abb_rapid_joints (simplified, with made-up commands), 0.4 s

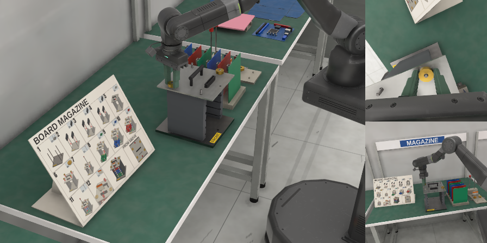R joints -61 58 48 0 74 155, 446 556 1014, 0 0 -100, 100 -8 0, 29. Torso joints 537. Base. Camera -606 1736 1906, 54 -63 -55, -76 -65 0
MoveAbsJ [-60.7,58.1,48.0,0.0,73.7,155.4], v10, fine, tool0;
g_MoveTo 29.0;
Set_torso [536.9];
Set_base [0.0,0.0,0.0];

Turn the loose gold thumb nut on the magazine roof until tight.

MoveAbsJ [-60.7,58.0,47.8,0.0,74.0,154.5], v10, fine, tool0;
g_MoveTo 44.0;
